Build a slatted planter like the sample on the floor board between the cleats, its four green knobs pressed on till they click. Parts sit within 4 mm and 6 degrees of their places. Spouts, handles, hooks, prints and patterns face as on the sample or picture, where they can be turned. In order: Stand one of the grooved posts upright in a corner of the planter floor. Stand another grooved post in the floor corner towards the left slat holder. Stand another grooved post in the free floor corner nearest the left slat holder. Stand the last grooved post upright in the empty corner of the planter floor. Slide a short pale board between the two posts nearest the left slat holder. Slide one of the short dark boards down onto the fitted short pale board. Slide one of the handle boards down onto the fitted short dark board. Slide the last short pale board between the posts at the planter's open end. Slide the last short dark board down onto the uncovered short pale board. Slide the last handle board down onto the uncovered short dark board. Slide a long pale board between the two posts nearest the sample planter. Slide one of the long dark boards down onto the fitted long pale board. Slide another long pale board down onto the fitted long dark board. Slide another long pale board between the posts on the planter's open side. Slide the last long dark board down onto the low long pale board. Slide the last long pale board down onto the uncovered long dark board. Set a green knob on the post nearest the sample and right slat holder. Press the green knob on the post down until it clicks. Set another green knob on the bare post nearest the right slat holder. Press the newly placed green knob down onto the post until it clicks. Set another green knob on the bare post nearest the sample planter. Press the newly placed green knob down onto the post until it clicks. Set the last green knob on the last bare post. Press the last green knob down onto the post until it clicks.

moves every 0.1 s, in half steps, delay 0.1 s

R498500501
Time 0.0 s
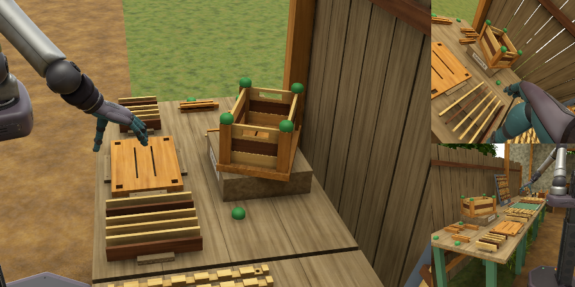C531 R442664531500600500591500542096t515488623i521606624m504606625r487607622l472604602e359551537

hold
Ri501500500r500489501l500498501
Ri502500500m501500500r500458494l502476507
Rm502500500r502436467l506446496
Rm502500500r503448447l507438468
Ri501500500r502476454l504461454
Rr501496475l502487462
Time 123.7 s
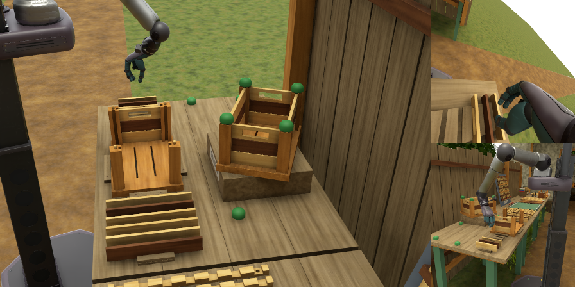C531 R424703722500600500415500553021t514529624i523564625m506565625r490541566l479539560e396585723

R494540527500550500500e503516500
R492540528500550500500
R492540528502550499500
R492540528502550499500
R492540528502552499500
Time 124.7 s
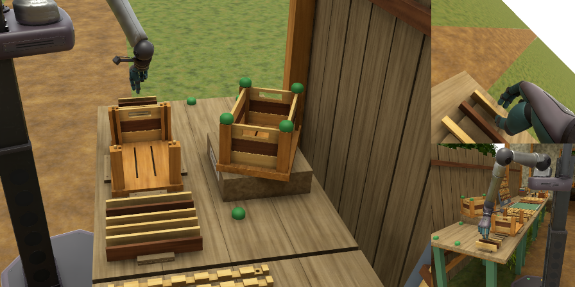C531 R422719734500600500470500595021t514529624i523564625m506565625r490541566l479539560e397590722

R496516511502520499500
R498506504500512500500
R498502501
hold
hold
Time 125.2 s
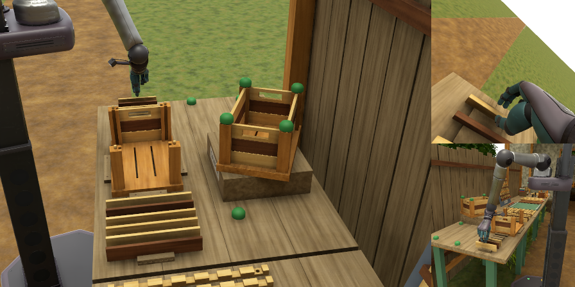C531 R422722736500600500482500598021t514529624i523564625m506565625r490541566l479539560e396592723

R499508498502500499500
R499520498
R499536498
R500544497t501504500i500497500m500495500
R500540497
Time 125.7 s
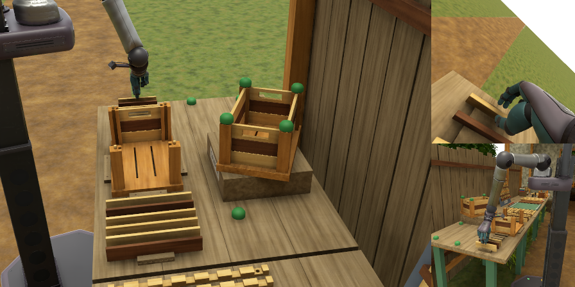C531 R422727736500600500482500598020t515529624i523564625m506565625r490541566l479539560e397596722

R500530497i500496500m500495500
R499516498t500503500i500496500m500495500
Rt500503500i500496500m500495500
Ri500496500m500495500
Rt500503500i500496500m500495499
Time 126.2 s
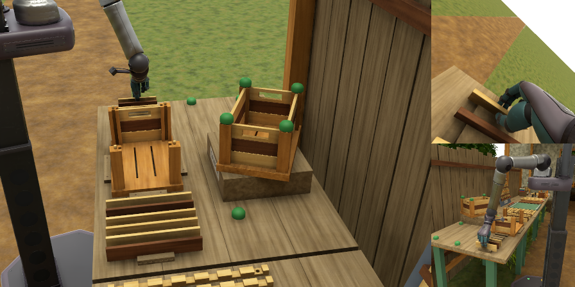C531 R422731736500600500482500598009t515534624i523558625m506557626r490541566l479539560e398600722

Rt500498500i500496500m500500499
hold
Rt501508498i500498499m500496498r500500499l500500499
Rt501517495i499496498m500492497r500500497l500500497
R499492498t502522492i498493497m500490496l501500497
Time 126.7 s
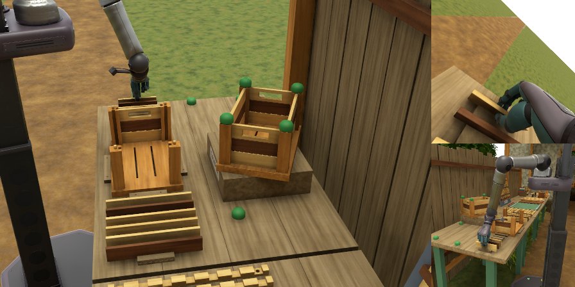C531 R422731736500600500482500598006t515535624i524556625m506556625r490541565l479539559e398600722

R499480498t502519493r500500497
R499458493i498491496m499489495r500500497l501501497
R502432485e492442507
R505412469498500501500r500500497e493426504
R508400451497500500500r500500497l500500498e493414501
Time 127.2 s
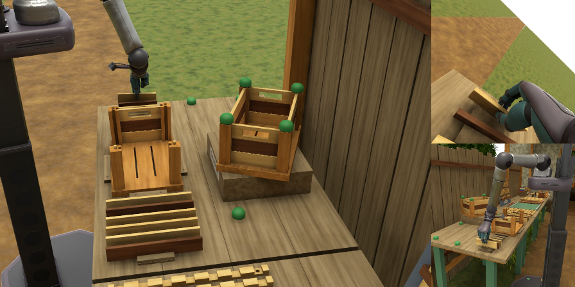C531 R422722735500600500482500598005t516536624i523556625m507555625r490541561l479540555e397592723

R512396431e500418494
R514398413494500500500r500501497l500500498
R518402402
R518404396494500500500
R519408391494500500500t501518493r499501498l500501499e520436477
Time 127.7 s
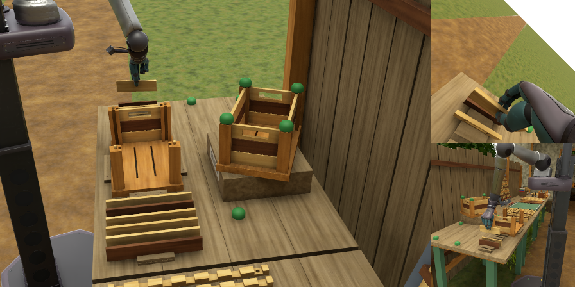C531 R425702718501600498482502598005t516536624i523556625m507555625r491541558l479540552e398575720

R520410389e520442477
R520418387494500500500
R521426384494502500500
R521438378i499492497r500501499l500501499
R523448374494500500500e552486468
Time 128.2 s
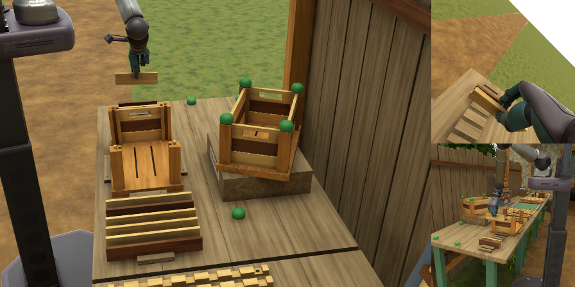C531 R430686695502600494483506598005t516536624i523556625m507555625r490542556l478541551e404565715

R523462371494500500500e560504466
R524474367494500500500e569518464
R523484363494500500500e580528454
R525492359494500500500e587536448
R527496357494500500500e589542441
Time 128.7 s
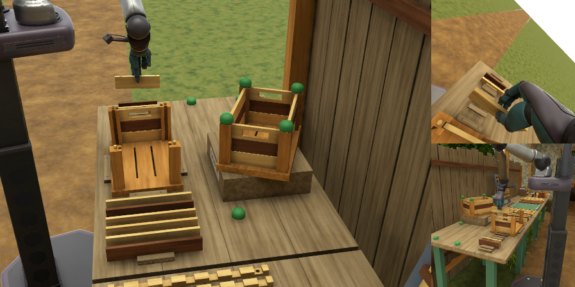C531 R435680668502600491483509598005t516536624i524556625m507555625r490543556l478542550e419568706

R527500357494502500500
R524502357494502500500
R524504357494500500500
R524506357494500500500e578548410
R525508359494500500500e572550406
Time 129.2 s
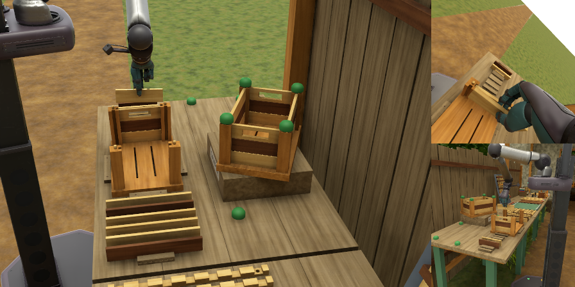C531 R440681640502599487483513598005t516536624i524556625m507555625r490543556l478542550e437576690

R525512359494500500500e566550400
R525514359494500500500e559548395
R525516359494500500500t500518494m499489494e553546390
R525518359e546544388
R524516367494500500500e535544395
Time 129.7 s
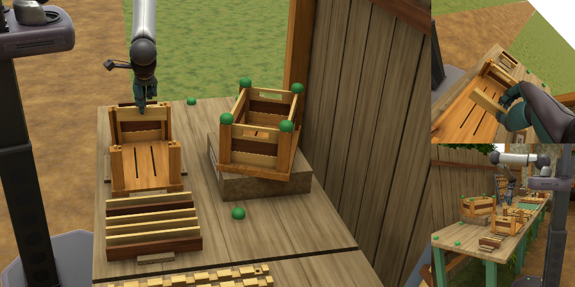C531 R446684611502599484484516597005t516536624i524556625m507555625r490543556l478542550e449586668

R521516378496502498500
R515514402496500498500
R510508430496500498500
R506504458
hold
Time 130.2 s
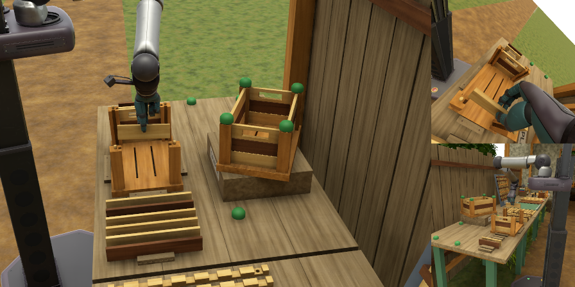C531 R449686591503598482484518597005t516535624i524556625m507555625r490543556l478542550e453592652

R499500493
hold
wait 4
R497498503
hold
R497498503
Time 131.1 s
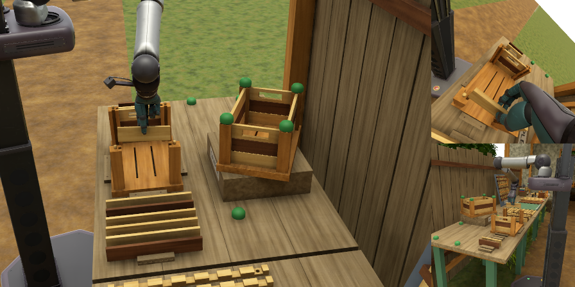C531 R449686590503598481484519597005t516535624i524556625m507555625r490543556l478542550e453592652

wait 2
R497502500
R499506498499496498500
R499512496499494498500
R499516496499492498500
R497518500
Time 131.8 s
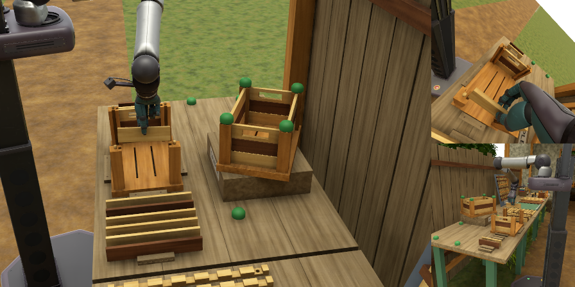C531 R449688590504598481482520596005t516535624i524556625m507555625r490543556l478542550e453593652

R495518504500496500500
R495518507t501518493i498493497m498488493
R497520505503498500500
R499518498513500502500
R499518490525500505500m501489494
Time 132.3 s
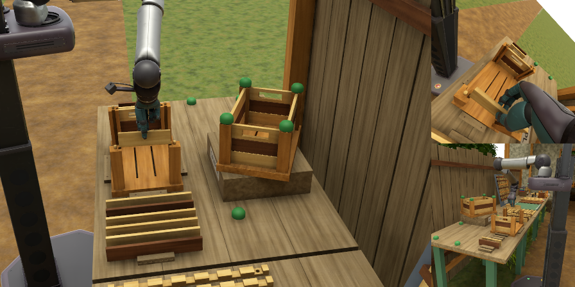C531 R449692591504598481479519596005t516536624i523556625m504554624r490543556l478542550e453595651

R501514486531500505500
R500516484528500505500
R498512489518500503500
R498510494510500502500t500519493i499494498m498491496
hold
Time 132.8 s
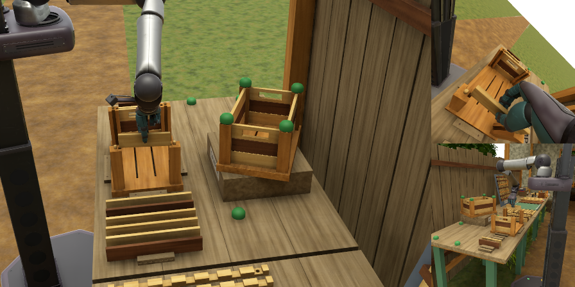C531 R450693589501600498479502598005t516535624i523555624m507553623r490543556l478542550e453598639

hold
hold
R498502501
R498496501
R498490501
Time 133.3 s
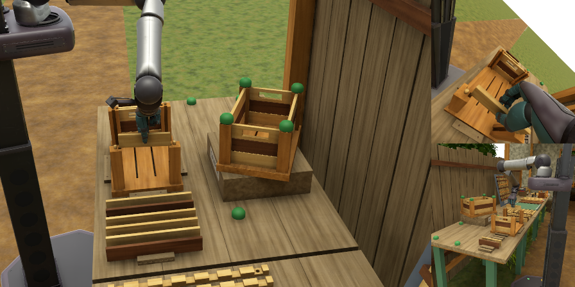C531 R449693589501600499479501598005t516535624i523556625m506554624r490543556l478542550e453598638

R497486500
R497486500
hold
hold
hold
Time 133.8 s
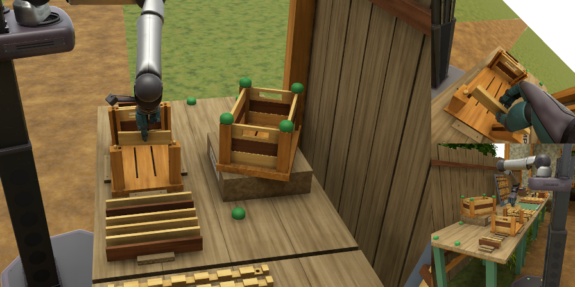C531 R450692589501600499479501598005t516535624i523556625m506554624r490543556l478542550e453597639

hold
R497496503494498500500
R497494503487494498500
R497488503475490495500
R497488503469488495500e495498576
R495494504472490495500e494502569
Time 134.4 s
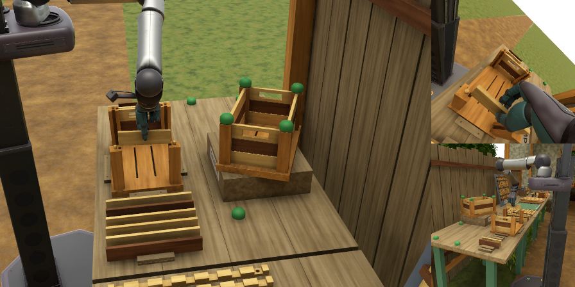C531 R450690589503599489475512596005t516535624i523556625m506554624r490543556l478542550e453595646

R495502507482494497500
R495512507
R497516505496498498500
R495518507
R497518505503500500500
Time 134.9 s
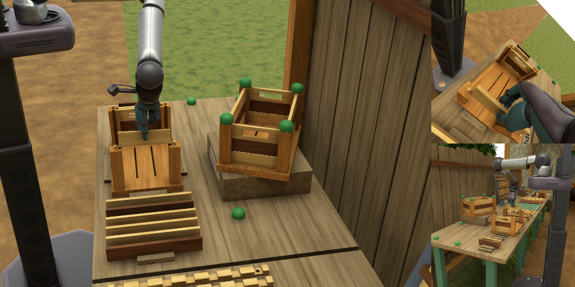C531 R449692590505598480472520594005t516535624i523556625m506554624r490543556l478542550e452597652

R497518500515500502500t499519493m500491496
R499516493525500505500
R499514487531500505500
R499508487528500505500
R501504492518500503500
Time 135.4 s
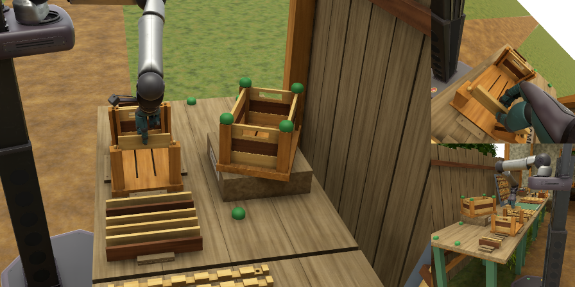C531 R449696590502600495472505596005t516535624i523556625m507554624r490543556l478542550e453600642

hold
R497500500
hold
hold
R497506500
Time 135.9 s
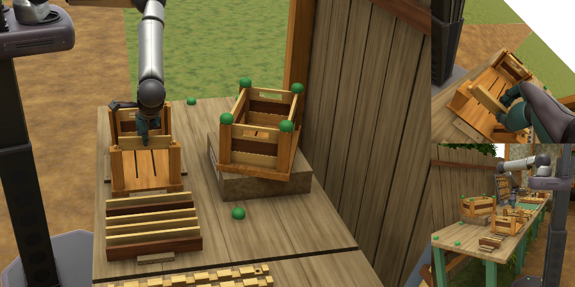C531 R449696589501600499472501596005t516535624i523556625m507554624r490543556l478542550e453600639

R497516500
R497536500502498499500
R497552500
R497566500502498496500
R496574498
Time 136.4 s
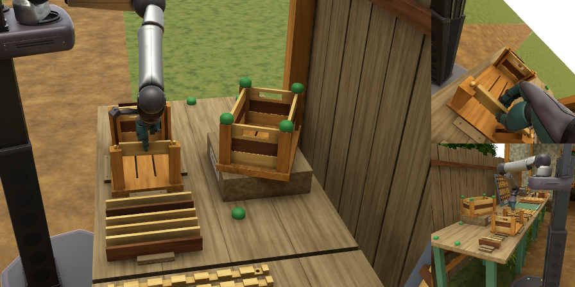C531 R449704589502600500471501596005t516535624i523556625m507554624r490543556l478542550e452605637

R496578501502498496500
R496578501
R496578501502498496500
R497576500
R497570500
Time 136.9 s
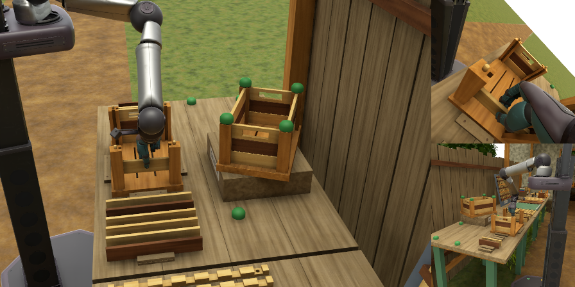C531 R449720589504600501470500596005t516535624i523556625m507554624r490543556l478542550e450615631

R496560501m498490495
R496544501500500497500
R497530500t499514495i499495498m499492496
Rt500505499i500498500m501497499
Rt500499500i500501500m501501500
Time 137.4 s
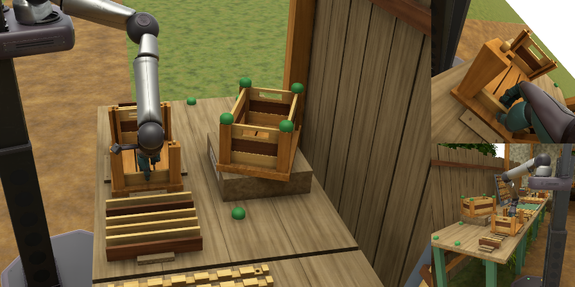C531 R449729589505600502470500596006t515535624i523556625m506554624r490543556l478542550e447620628

Rt500497500i500503500m501504500
Rt500497500i500504500
Ri500503500
Rt501500500m500504500r500499502l500499501
Rt500501500i500501500m500504501r500499504l500499503
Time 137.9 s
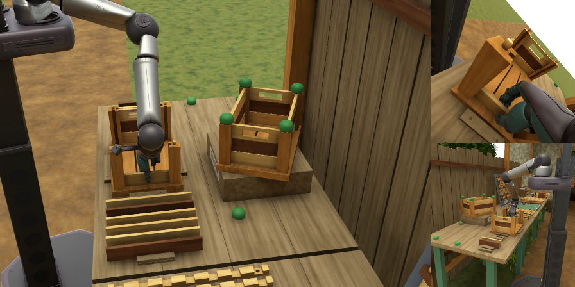C531 R449729589505600501470500595013t515532624i523561625m507558624r490543556l478542551e447621628

Rt500501500r500498507l501498506
Rt499500500l500500504
Rr500499503l500500502
Rr500500502l500500502
Rr500500502
hold
Rr500500502l500500502
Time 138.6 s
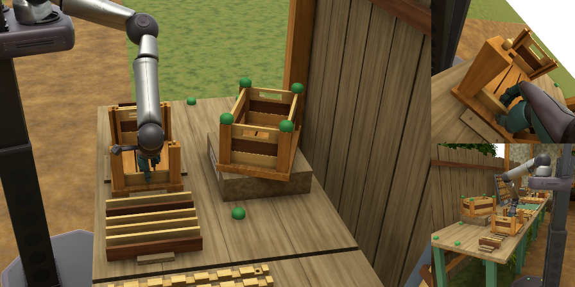C531 R449729589505600501470500595014t515532624i523561625m507562625r490541564l478540557e447621628

R497494500t500497500i500504500m499503500r500500502
R497484500
R497470505t500497500l501500501e509486519
R496452514m500501500l501499501
R492444528
R489442545
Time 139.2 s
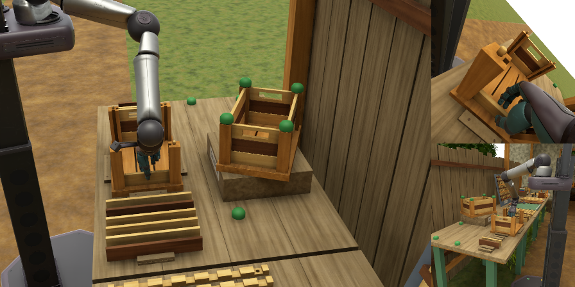C531 R449724590505600501470500595021t515529624i523565625m506564625r490540566l479539560e449617632

R486446560
R486448568500502503500
R484450570
R484450570
R484450570501502502500
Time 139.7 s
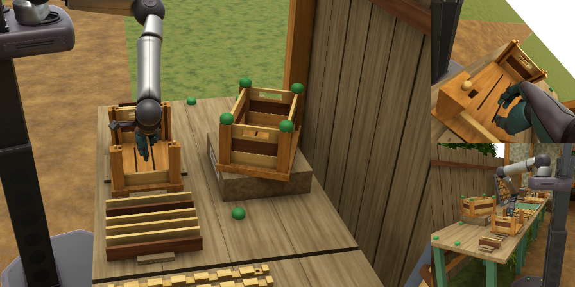C531 R446713602505600501471501596021t515529624i523565625m506565625r490540566l479539560e452607646

R486450568
R486450568
R486450568500502500500
R485450571e488452571
R485454574501502502500e484456575
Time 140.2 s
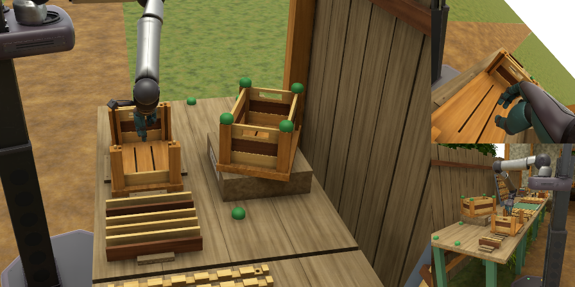C531 R444703616504600501472500596021t515529624i523565625m506565625r490540566l479539560e451597660

R482458580500502503500
R482462585
R479468595501504502500
R477476605
R477482616501504502500
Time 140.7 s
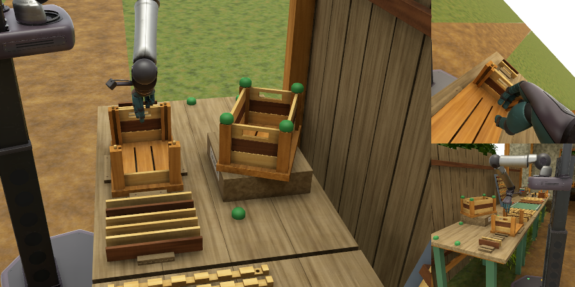C531 R441695634504600501474500597021t515529624i523565625m506565625r490540566l479539560e446587676

R475488623e446458593
R474492632
R473496636498502501500
R472500638501504502500
R471506637501504502500
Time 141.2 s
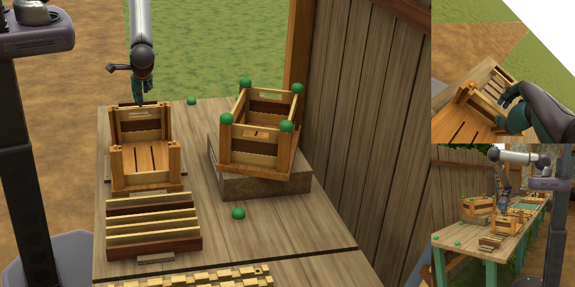C531 R436694660503600500475500597021t515529624i523565625m506565625r490540566l479539560e434578694

R471516634501504502500e430472569
R473524630e430482566
R474534629501504502500e437496558
R476544625
R475556620501504502500
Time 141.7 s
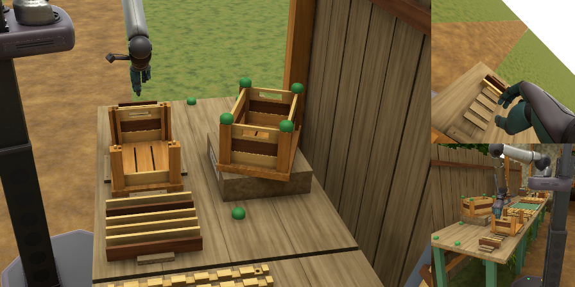C531 R431698688501600500478500598021t515529624i523565625m506565625r490540566l479539560e420575707

R477566616
R475572615500504500500
R477576613500504500500e462546533
R479574609e461552531
R479568598501504502500
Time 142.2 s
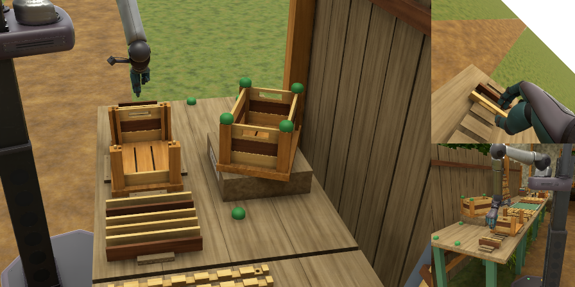C531 R426712712501600500480500598021t515529624i523565625m506565625r490540566l479539560e412582714

R483554578
R488538556
R492524533
hold
hold
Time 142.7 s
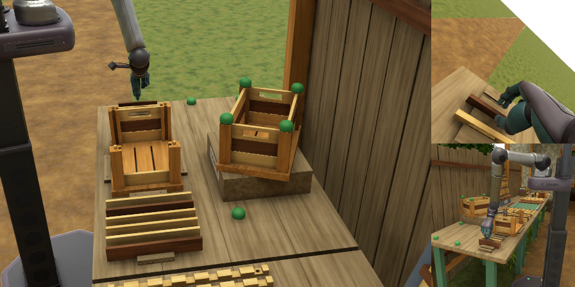C531 R424722726500600500482500598021t515529624i523565625m506565625r490540566l479539560e409588717

hold
R499498498500500500500
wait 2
R500508497
R502520496
R500534494
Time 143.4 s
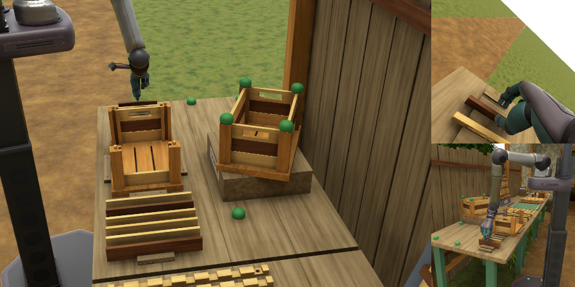C531 R423724726500600500482500598021t515529624i523565625m506565625r490540566l479539560e409589717

R500542494t500505500i500496500m500495500
R499540496
R500530497i500496500m500495500
R500518497t500504500i500495500m500495500
Rt500504500m500495500
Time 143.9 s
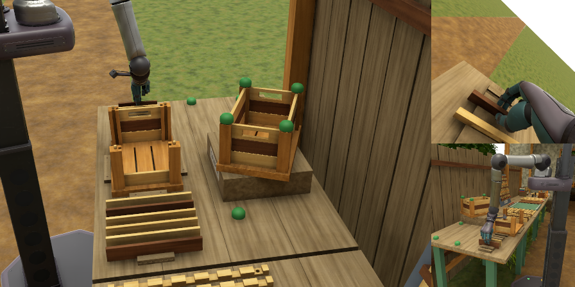C531 R424731726500600500482500598011t515534624i524560625m506559625r490540566l479539560e411596716

Rt500504500i500495500m500495500
Rt500499500i500495500m500500499
Rt500501500i500498500m500498499
Rt501509497i499497498m500495497r500500499l500500499
Rt502518494i499495497m500492497r500500497l500500497
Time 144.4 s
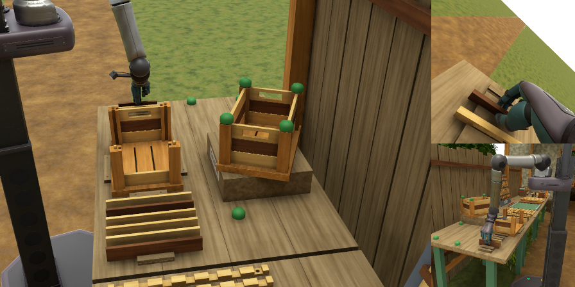C531 R424731726500600500482500598007t515534625i524556626m506556625r490540566l479539560e411597716

Rt502523491i498492496m499490495l501500497
Rt502521492r500500497
Rt502519493m499489495r500500497l501501497
R499496496
R500496494r500500497
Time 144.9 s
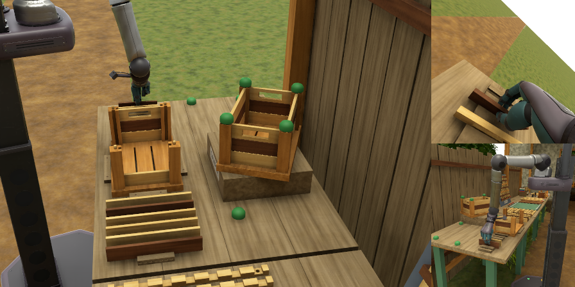C531 R424731726500600500482500598005t515536624i523556625m506556625r490540561l479540555e411597716

Rr500500497l500500498
hold
Rr500501497l500500498
hold
hold
R500486497r500501499l500501499
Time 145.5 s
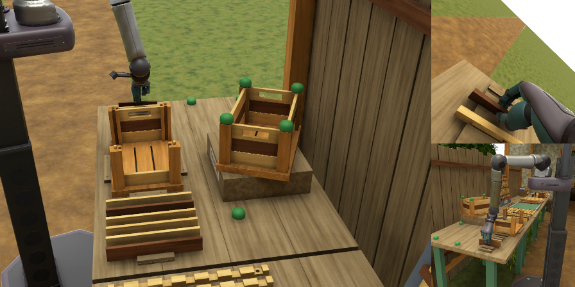C531 R424731726500600500482500598005t515536624i523556625m507556625r490541557l479540552e411596716

R499472496
R501444489
R502420477r499501499l500501499e491428505
R507400462499500498500e489416502
R509394444497500500500e493410495
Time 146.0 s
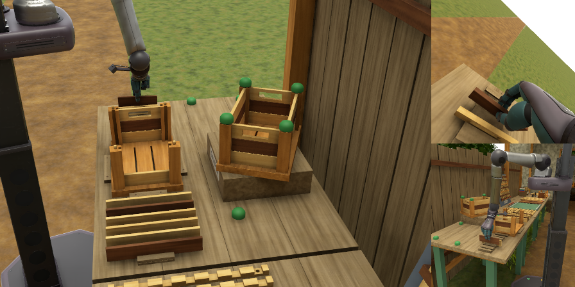C531 R424720723500600500482500598005t515536624i523556625m507556625r490542556l478542551e410586716

R514396424496500498500e502410485
R516396409494500500500e513412475
R517398400e515418471
R517400395494502500500
R517406392494502500500
